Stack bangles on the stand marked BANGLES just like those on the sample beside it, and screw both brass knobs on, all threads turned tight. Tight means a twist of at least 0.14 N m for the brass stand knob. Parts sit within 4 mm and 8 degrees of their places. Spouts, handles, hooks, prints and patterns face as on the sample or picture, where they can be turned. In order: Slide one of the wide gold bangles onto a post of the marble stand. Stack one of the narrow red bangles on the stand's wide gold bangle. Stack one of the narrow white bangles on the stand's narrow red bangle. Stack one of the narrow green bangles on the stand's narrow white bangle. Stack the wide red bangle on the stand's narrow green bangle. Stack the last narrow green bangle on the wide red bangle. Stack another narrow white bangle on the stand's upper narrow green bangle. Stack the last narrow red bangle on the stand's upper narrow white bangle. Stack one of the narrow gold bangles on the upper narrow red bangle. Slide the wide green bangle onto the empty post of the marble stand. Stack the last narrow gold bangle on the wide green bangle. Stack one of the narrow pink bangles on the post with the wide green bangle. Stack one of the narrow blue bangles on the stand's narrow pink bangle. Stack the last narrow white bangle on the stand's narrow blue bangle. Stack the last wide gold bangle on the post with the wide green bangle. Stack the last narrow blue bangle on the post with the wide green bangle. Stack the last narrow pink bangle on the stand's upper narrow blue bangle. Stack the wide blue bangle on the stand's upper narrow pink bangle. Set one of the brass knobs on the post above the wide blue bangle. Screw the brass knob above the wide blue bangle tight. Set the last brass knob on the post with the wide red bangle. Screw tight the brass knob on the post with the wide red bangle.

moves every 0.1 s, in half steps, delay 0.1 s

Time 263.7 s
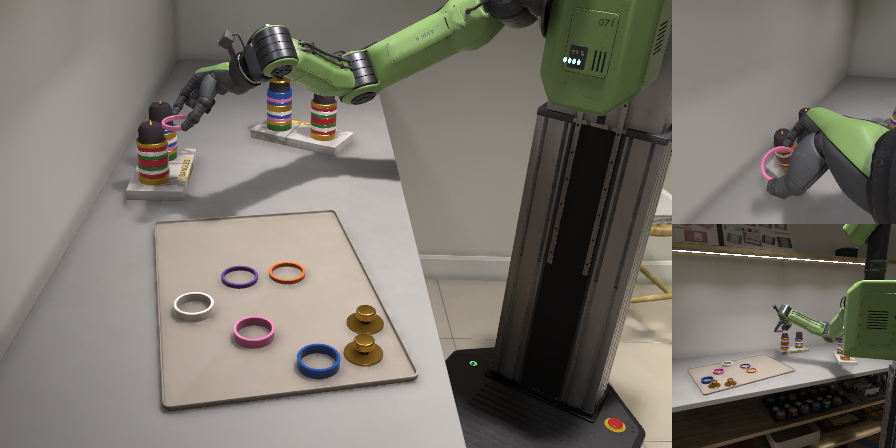C528 R437619572440576474459499591036t515512624i515582626m506543572r490540564e517610617

R465494588501536504500
R466500591500536502500
R466502591500536502500
R469506589500532502500
R472510584500528502500
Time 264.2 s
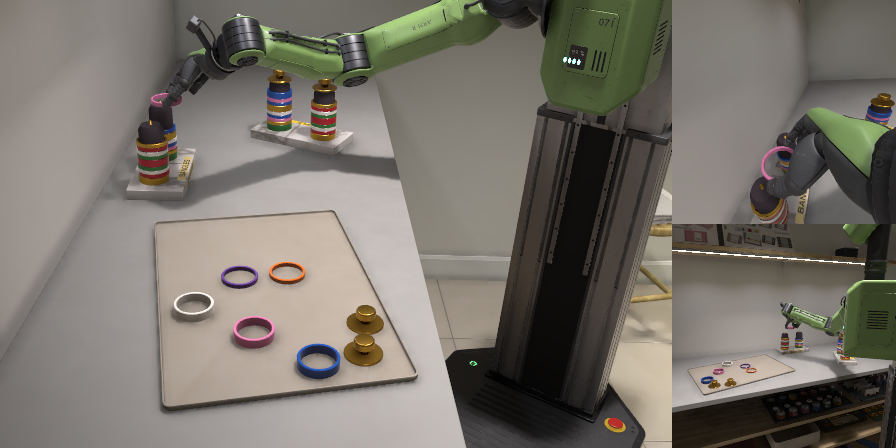C528 R427617597433574495492499600036t515512624i515582626m506543572r490540564e514603621

R481508565500522502500
R488506542498516501500
R495502521
R501500506
hold
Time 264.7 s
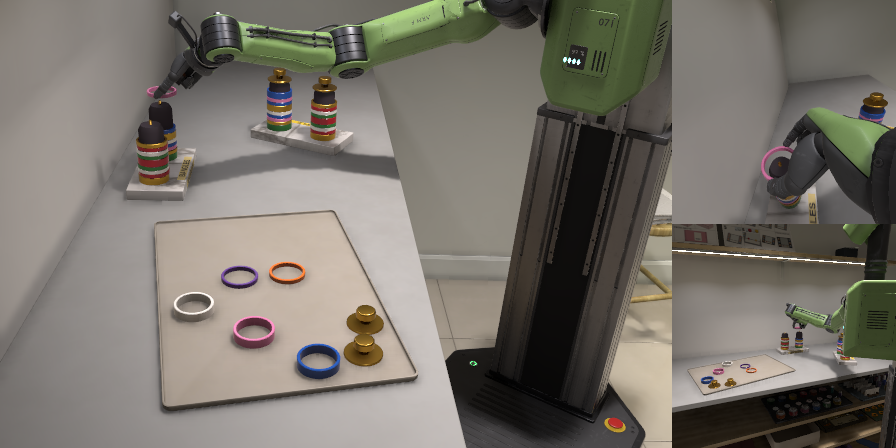C528 R421619613433574506510500600036t515512624i515582626m506543572r490540564e513599622

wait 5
R502500500
R502500500500500500500
hold
hold
R494506509
R488516518
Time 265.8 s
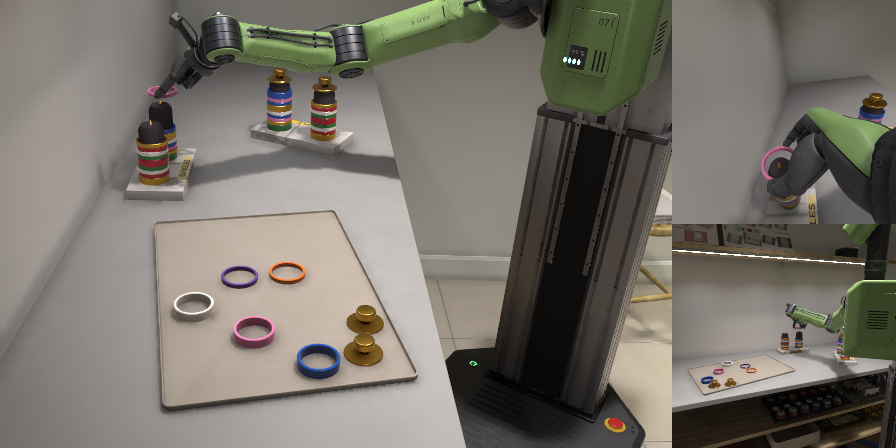C528 R422620613433573507510500599036t515512624i515582626m506543572r490540564e513599622

R488522516
R494526509
R500526502500498498500
R500522500
R500520500500498500500
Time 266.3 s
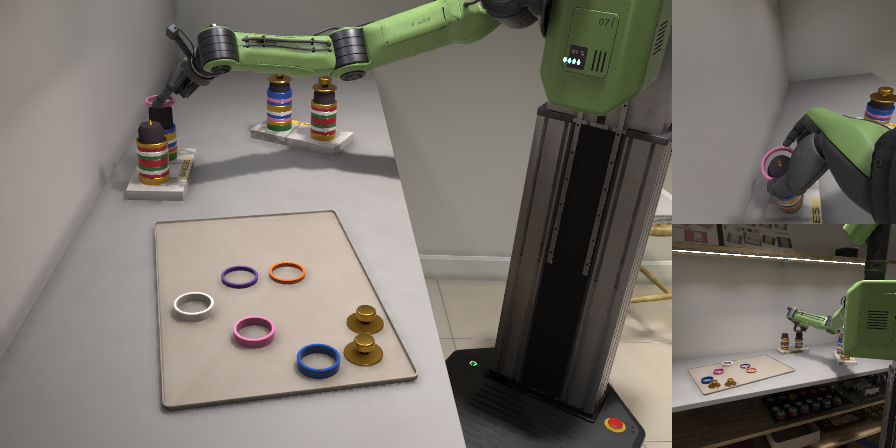C528 R419625616433574507510500600036t515512624i515582626m506543572r490540564e514601622

R500524500
R500532500500496500500
R502540500500496500500
R502538500500496500500
R500530500500496500500
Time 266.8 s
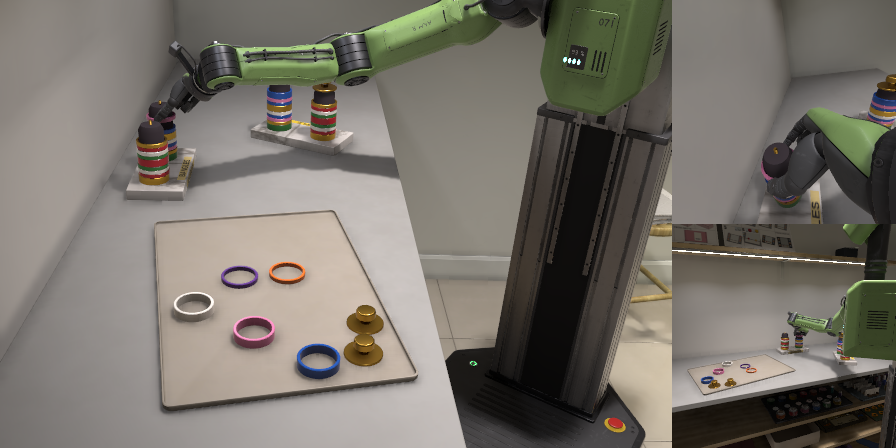C528 R420635616433574505507500600036t515512624i515582626m506543572r490540564e515603623

R500516498
R500504498500498500500
hold
hold
Rt500502500m500500499r500500499
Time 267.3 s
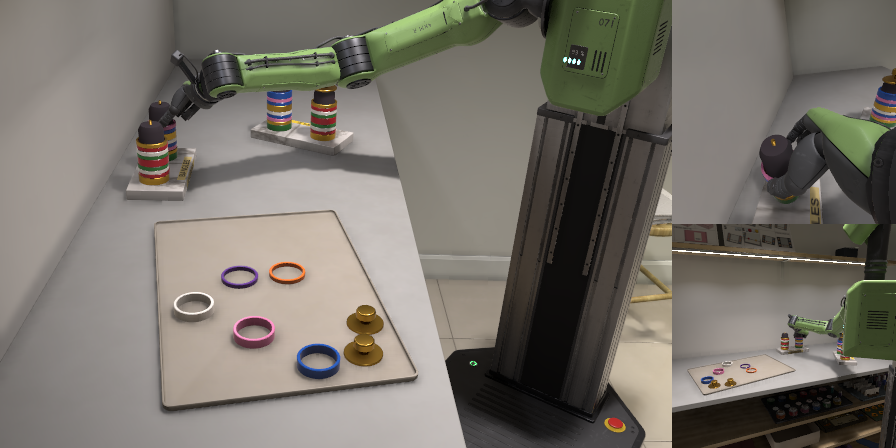C528 R419638616433574503505500600036t515512625i515582626m506543571r490540563e516605623

Rt500501500i500499500
Rt500499500i500501500m500500501r500500501
Rt500498500i500502500m500500501r500500501
Rt500496500i500504500
Rt500495500i500505500
Rm500500501r500500501
Rm500500502
Rr500500502
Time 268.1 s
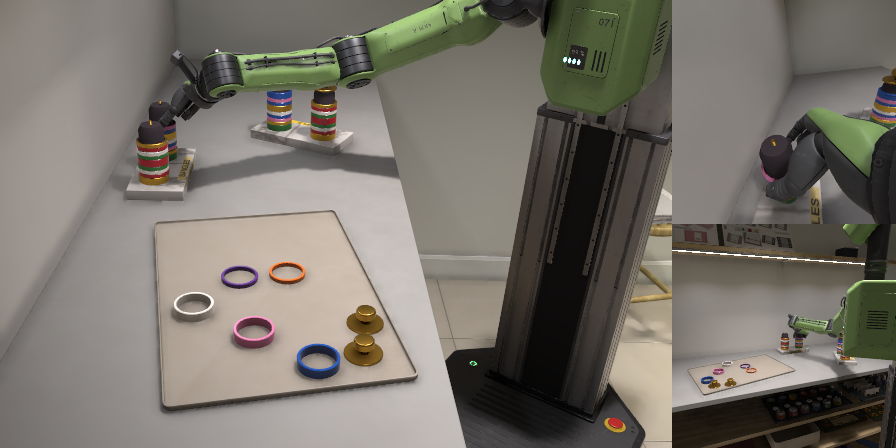C528 R419638616433574503505500600044t515506625i515588626m506543573r490540565e516605623

hold
Rm500500501
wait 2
R513490499500506500500t500502500i500498500m500500499r500500499
R525478498500514500500m500500498r500500498
R536468496500518500500m500500499r500500499
R541464493500520500500t500499500i500501500m500500501r500500501
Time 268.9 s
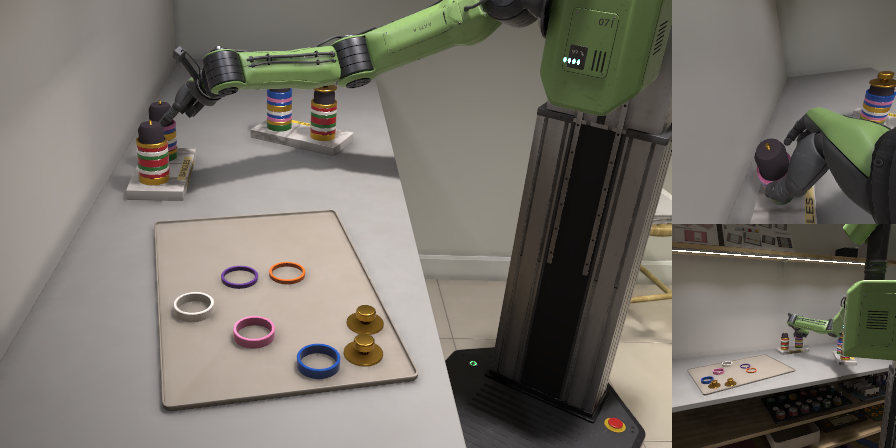C528 R423635616433574508511500599042t515507624i515586626m506543573r490540565e516605623

R540466487504510493500
R539472474509496486500
R537482455508484481500
R537492437507474481500
R536500424502470482500
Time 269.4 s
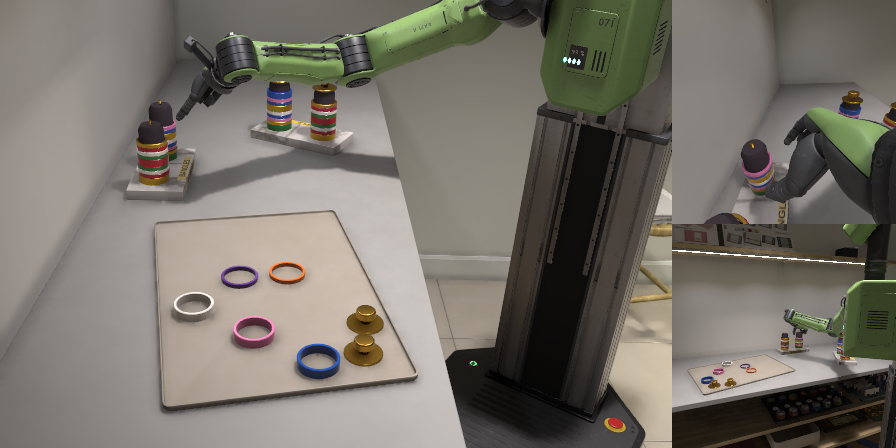C528 R434628608441580511509493599044t515507624i515587626m506543574r490540566e516604623

R534506418500468484500
R532508415497466485500
R532508415497466487500
R532508415496466489500
R533508413494466490500
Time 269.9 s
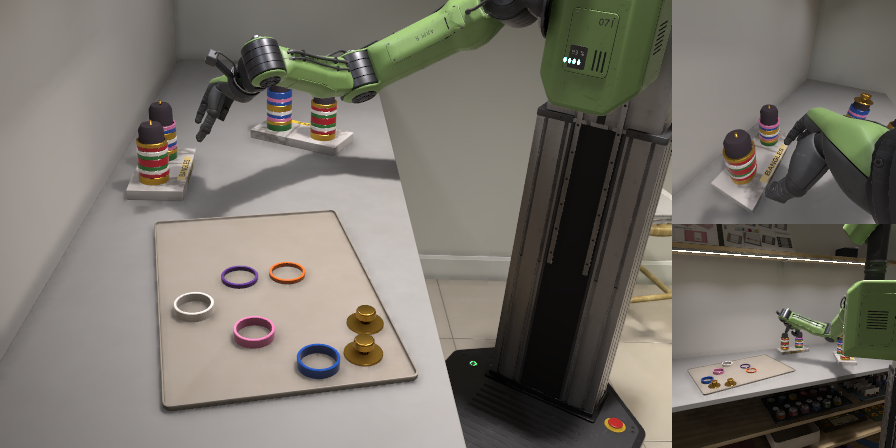C528 R444630585452588494477495597044t515506624i515587626m506543574r490540566e518611618

R535510412494466490500
R535510412494464490500
R535510412494464492500
R536510410491466494500
R538510408491466496500
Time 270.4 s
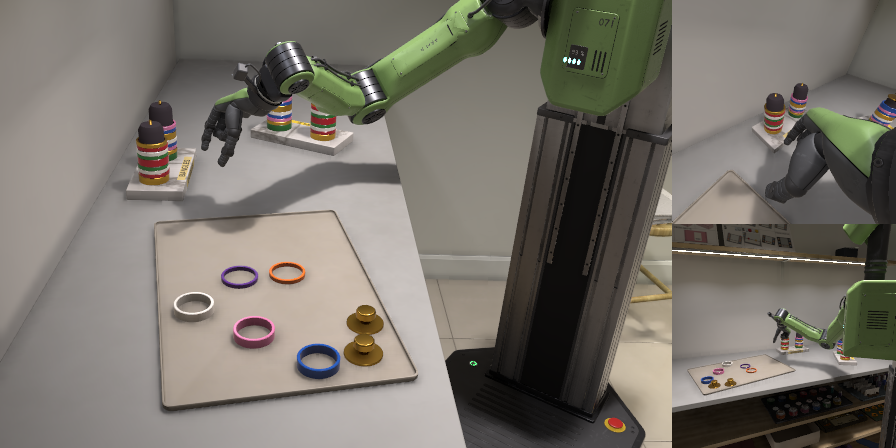C528 R454632561465590474446503584044t515506624i515587626m506543574r490540566e522618609

R538510408491464496500
R540510409491464496500
R540510407490466498500
R543510405488466497500
R543510403488466499500
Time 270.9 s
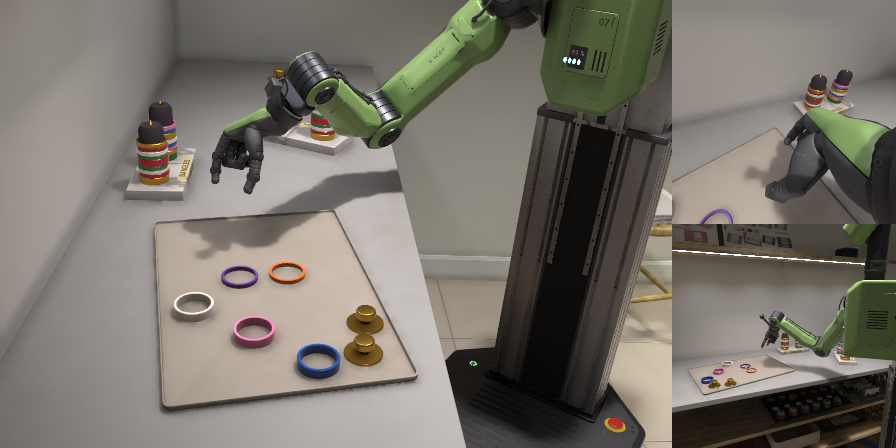C528 R465635535480588457422512561044t515506624i515587626m506543574r490540566e528626597

R545510404488464499500
R545510404489466502500
R547510404487468501500
R547510404487468501500
R549510405487468503500
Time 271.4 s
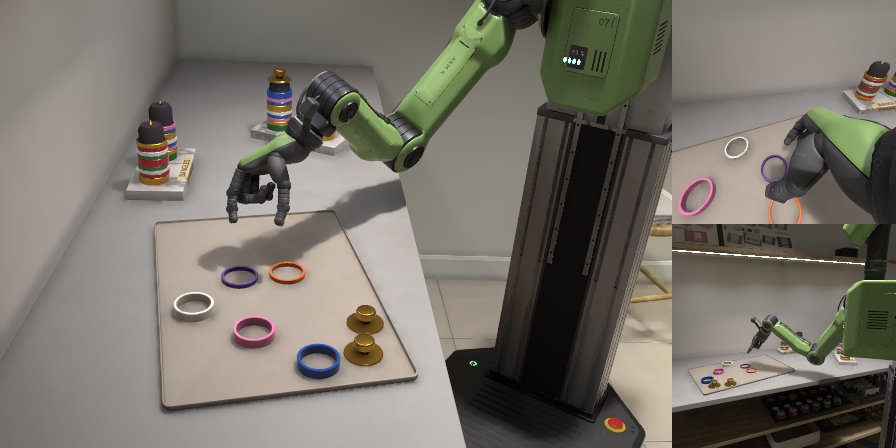C528 R478638509496583444407517532044t515506624i515587626m506543574r490540566e538632583

R549510407486468505500
R551512407488470506500
R551512407488470506500
R551514407488472507500
R550518409488472509500
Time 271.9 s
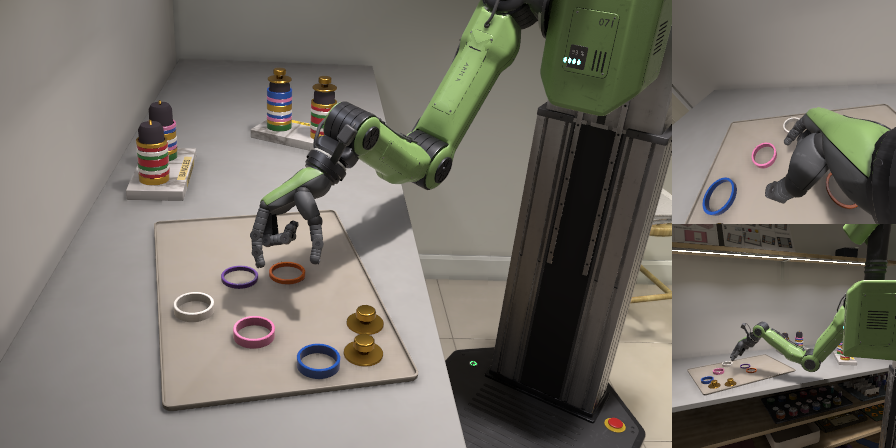C528 R492640483510576436401514501044t515506624i515587626m506543574r490540566e549635569

R548524417491472512500
R544528428492474515500
R530526450495480513500
R517522473498488510500
R506514491
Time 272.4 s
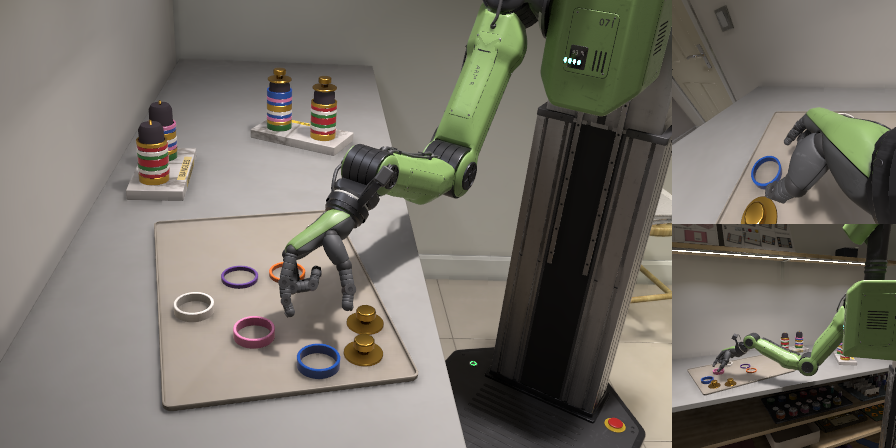C528 R503647464516574434402502479044t515506624i515587626m506543574r490540566e559635560

R502506499500498502500
hold
hold
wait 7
R498500500
hold
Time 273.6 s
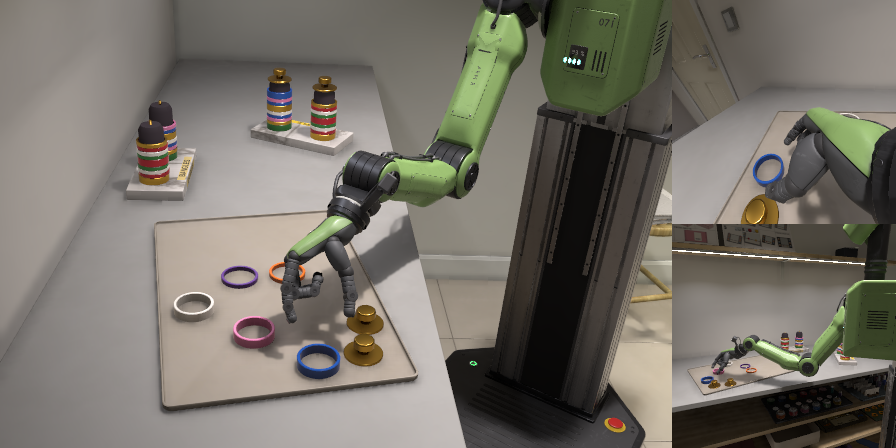C528 R503648463515574434403500477044t515506624i515587626m506543574r490540566e560635560

hold
hold
R497504487t500502500i500499500
R496510474500498500500m500500498r500500498
R496516466500496500500t500501500m500501500r500500499
R496520466t500502500i500498500m500500499r500500499
